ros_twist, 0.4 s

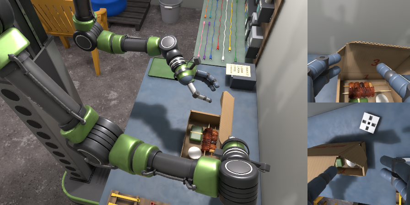R 616 -190 1027, 3 29 -96, -6 -96 -29, 71, tips 0 -45 146, 12 44 147, -12 43 146. L 552 80 1017, 87 -26 -41, -21 -97 16, 59, tips 0 39 145, 12 -38 146, -12 -38 147. Base. Camera 498 -505 1684, -17 59 -79, 97 23 -4

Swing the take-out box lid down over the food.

right_twist: {linear: {x: 0.055, y: 0.074, z: -0.080}, angular: {x: 0.04, y: 0.21, z: -0.53}}
right_gripper: {position: 0.072}
right_thumb: {thumb_x: 0.000, thumb_y: 0.000, thumb_z: 0.000}
right_index: {index_x: 0.000, index_y: 0.000, index_z: 0.000}
right_middle: {middle_x: 0.000, middle_y: 0.000, middle_z: 0.000}
left_twist: {linear: {x: 0.134, y: 0.042, z: -0.101}, angular: {x: -0.05, y: 0.24, z: -0.01}}
left_gripper: {position: 0.059}
left_thumb: {thumb_x: 0.000, thumb_y: 0.000, thumb_z: 0.000}
left_index: {index_x: 0.000, index_y: 0.000, index_z: 0.000}
left_middle: {middle_x: 0.000, middle_y: 0.000, middle_z: 0.000}
cmd_vel: {linear: {x: 0.000, y: 0.000}, angular: {z: 0.000}}
